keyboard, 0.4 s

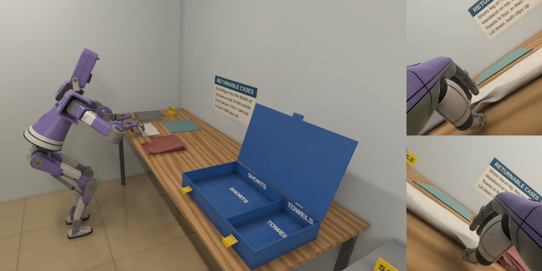R -459 755 1916, 55 77 31, 66 -63 40, 33, tips 14 23 124, 21 71 126, 4 71 125, -13 72 121. L -550 755 2079, 55 78 31, -69 63 -36, 34, tips 15 -22 124, 21 -71 125, 4 -71 126, -13 -72 121. Base. Camera 789, 2 37 93, 100 -6 0

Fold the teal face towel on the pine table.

R> r6 w1 k1 j3 z4 thumb 1 -2 0 index 0 2 0 middle 0 2 0 ring 0 2 0 L> r7 w1 k1 j2 z4 thumb 0 1 0 index 0 -2 0 middle 0 -2 0 ring 0 -1 0
